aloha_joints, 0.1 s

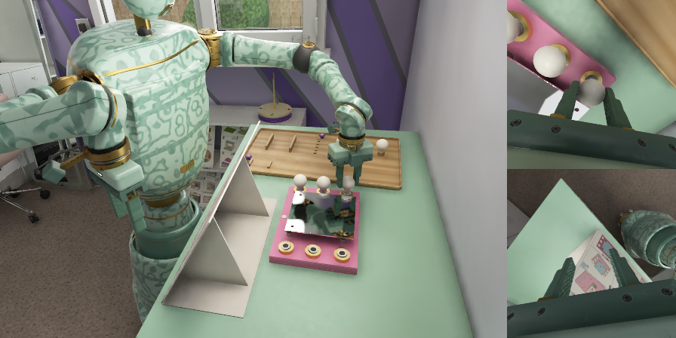R joints 141 77 -116 120 -117 120 100, 395 -373 281, 0 0 -100, -99 17 0, 53. L joints 94 29 -100 72 -117 89 152, 590 192 78, 1 -2 -100, 71 70 -1, 38. Torso joints 275. Base. Camera 891 -659 700, -50 68 -54, 83 56 -7
[1.640, 0.510, -1.749, 1.264, -2.039, 1.553, 2.659, 0.34, 2.459, 1.349, -2.032, 2.092, -2.042, 2.101, 1.750, 0.48, 0.275, 0.000, 0.000, 0.000]

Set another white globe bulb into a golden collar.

[1.655, 0.504, -1.781, 1.261, -2.012, 1.531, 2.346, 0.25, 2.458, 1.348, -2.032, 2.091, -2.042, 2.101, 1.750, 0.48, 0.275, 0.000, 0.000, 0.000]
